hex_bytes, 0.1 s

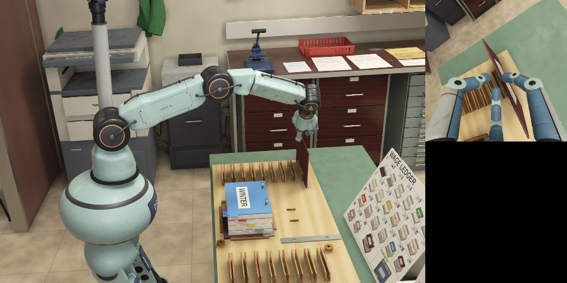R 307 859 1810, 0 82 58, 52 49 -70, 25, tips 0 -20 146, 18 10 147, -17 10 147. Base. Camera 1058, -2 44 90, 100 5 0

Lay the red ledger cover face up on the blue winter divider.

7E582484F800800800D39800800800800800800800800800800800800
